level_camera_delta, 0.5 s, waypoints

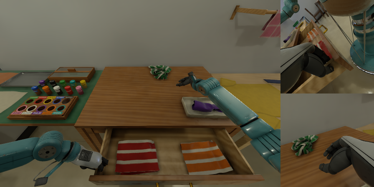R 262 409 560, -58 64 50, 65 0 76, 26, tips 15 26 124, 21 67 125, 4 67 125. L -185 539 120, 0 100 -1, -100 0 1, 5, tips 17 -38 124, 22 -58 126, 4 -58 124. Base. Head 0 42. Camera 1308, 0 67 74, 100 0 0

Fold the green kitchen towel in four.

R500503503500500500499t500500500 L500500506500500500495t501480491i498517493m500506498 B600499500
